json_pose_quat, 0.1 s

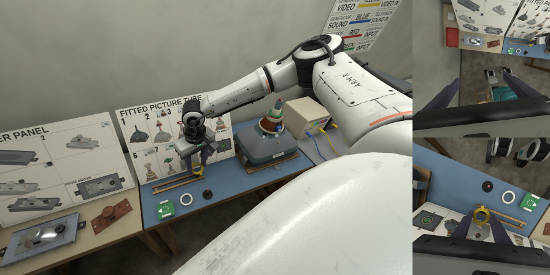R 454 -231 71, 1 0 -100, 4 100 0, 51. L 364 242 545, 0 0 -100, 0 -100 0, 128. Base. Head -36 46. Camera 136 -47 613, 56 -41 -72, -58 -81 0
{"right": {"position": [0.454, -0.231, 0.071], "rotation": [0.003, 0.018, 1.000, 0.000], "gripper": 0.051}, "left": {"position": [0.364, 0.242, 0.545], "rotation": [0.001, 1.000, -0.001, -0.001], "gripper": 0.128}, "base": [0.000, 0.000, 0.000], "head": [-0.622, 0.803]}

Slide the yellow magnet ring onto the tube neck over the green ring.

{"right": {"position": [0.450, -0.254, 0.113], "rotation": [0.001, -0.061, 0.998, -0.003], "gripper": 0.041}, "head": [-0.620, 0.803]}
